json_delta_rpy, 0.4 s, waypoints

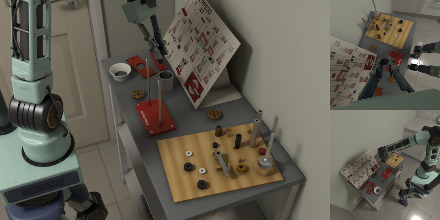R 436 171 275, 24 -39 -89, -87 -50 -1, 16. Base. Camera 82 -848 1089, 24 66 -71, 94 -35 -1

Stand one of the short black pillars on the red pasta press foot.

{"arm": {"position": {"x": -32.7, "y": 40.2, "z": 13.6}, "rotation": {"roll": 0.0, "pitch": 0.3, "yaw": -0.1}, "grip": 0.06}, "base": {"forward": -0.1, "left": 0.0, "turn_left": 0.0}}
